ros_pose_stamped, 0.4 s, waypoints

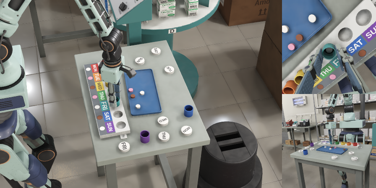R 415 -62 47, -1 -1 -100, -51 -86 1, 34. Camera 226 -1313 1329, 16 69 -71, 97 -24 -1
pose: {position: {x: 0.4145, y: -0.0620, z: 0.0470}, orientation: {x: 0.965, y: -0.262, z: -0.002, w: 0.005}}
gripper: {position: 0.0335}

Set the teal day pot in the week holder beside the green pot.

pose: {position: {x: 0.4140, y: -0.0629, z: 0.0467}, orientation: {x: 0.965, y: -0.263, z: -0.002, w: 0.004}}
gripper: {position: 0.0437}
